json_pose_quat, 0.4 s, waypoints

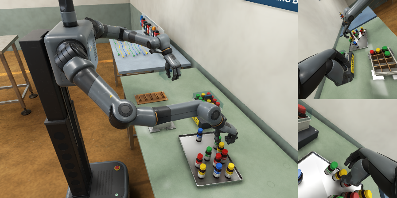R 717 -339 102, 1 1 -100, 100 1 1, 31, tips 16 23 124, 26 71 124, 6 70 125, -13 40 67. L 549 81 232, 0 -1 -100, -57 82 -1, 21, tips 17 -29 123, 25 -66 124, 6 -65 125, -13 -40 66. Base. Camera 298 -980 797, 9 83 -56, 99 -11 -1
{"right": {"position": [0.717, -0.339, 0.102], "rotation": [0.000, -0.702, -0.712, -0.004], "gripper": 0.031, "thumb": [0.016, 0.023, 0.124], "index": [0.026, 0.071, 0.124], "middle": [0.006, 0.070, 0.125], "ring": [-0.013, 0.040, 0.067]}, "left": {"position": [0.549, 0.081, 0.232], "rotation": [0.000, 0.298, -0.955, 0.005], "gripper": 0.021, "thumb": [0.017, -0.029, 0.123], "index": [0.025, -0.066, 0.124], "middle": [0.006, -0.065, 0.125], "ring": [-0.013, -0.040, 0.066]}, "base": [0.000, 0.000, 0.000]}

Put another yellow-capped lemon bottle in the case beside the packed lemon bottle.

{"right": {"position": [0.717, -0.339, 0.084], "gripper": 0.018, "thumb": [0.016, 0.030, 0.124], "index": [0.025, 0.065, 0.124], "middle": [0.006, 0.062, 0.124]}, "left": {"position": [0.550, 0.081, 0.232]}}
